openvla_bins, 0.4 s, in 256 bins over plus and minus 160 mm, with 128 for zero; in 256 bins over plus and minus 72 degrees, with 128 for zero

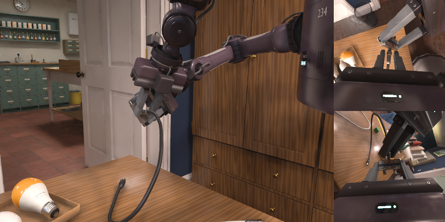R -63 -1 671, -44 45 -78, -49 -85 -21, 54. L -52 2 634, -37 81 46, 88 14 46, 23. Base. Camera 294, 1 -98 -20

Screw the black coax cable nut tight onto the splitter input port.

128 128 128 128 128 128 93 127 128 127 157 125 74 53 128 128 128
